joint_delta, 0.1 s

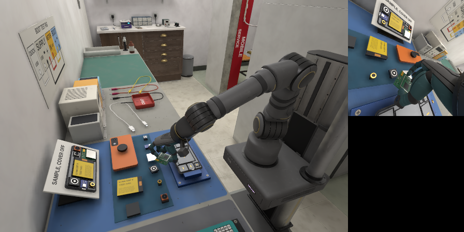R joints -69 15 -61 104 -23 49 70, 502 29 45, 1 1 -100, 69 -72 0, 25, tips 13 13 91, 14 64 92, 6 37 55. Torso joints 403. Base. Camera 616 469 503, -27 -80 -54, -95 32 1

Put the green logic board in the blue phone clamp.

R424479421535459569621485t500503499i500496499m500500500 B500500500
